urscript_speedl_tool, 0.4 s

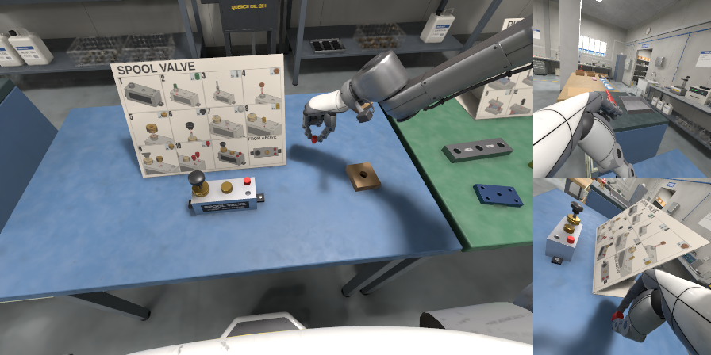R 136 491 501, 0 100 1, -91 0 41, 5, tips 16 34 134, 17 62 135, 7 49 67, -11 47 60. L -546 250 232, -14 66 74, 98 18 3, 104, tips 9 10 133, 25 -112 135, 6 -113 135, -11 -113 131. Base. Head -6 54. Camera 580, 0 81 59, 100 0 0

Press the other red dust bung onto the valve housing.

speedl(in_tool([0.228, 0.068, -0.024, -0.02, 0.00, -0.67]), a=5) # right
rq_move(255) # right
set_thumb([0.002, 0.001, -0.002]) # right
set_index([0.001, -0.004, -0.004]) # right
set_middle([0.000, 0.000, 0.000]) # right
set_ring([0.000, 0.000, 0.000]) # right
speedl(in_tool([0.000, -0.001, 0.000, 0.00, 0.00, 0.00]), a=5) # left
rq_move(0) # left
set_thumb([0.000, 0.000, 0.000]) # left
set_index([0.000, 0.000, 0.000]) # left
set_middle([0.000, 0.000, 0.000]) # left
set_ring([0.000, 0.000, 0.000]) # left
set_base([0.000, 0.000, 0.000])
set_head([0.00, 0.00])
